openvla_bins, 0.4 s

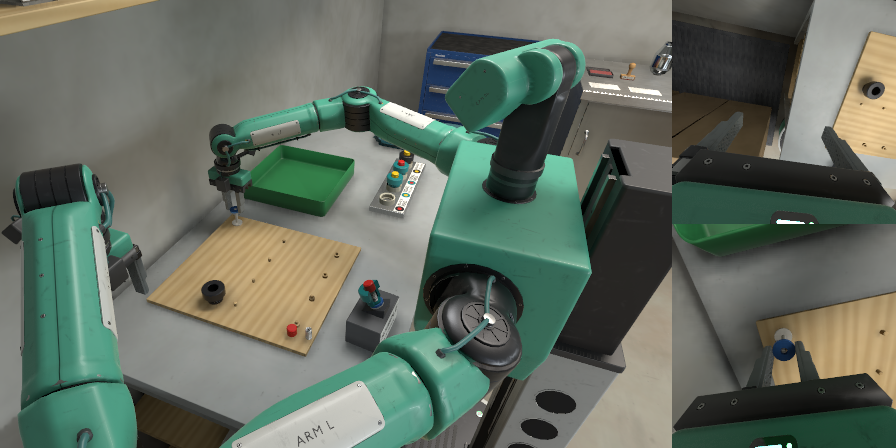R -293 -51 1213, -1 80 61, 92 24 -30, 30. L -335 134 625, -3 80 60, 35 -56 75, 110. Camera 767, 2 -80 -60

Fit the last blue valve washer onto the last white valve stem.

128 128 129 128 128 128 60 128 128 128 128 128 128 255
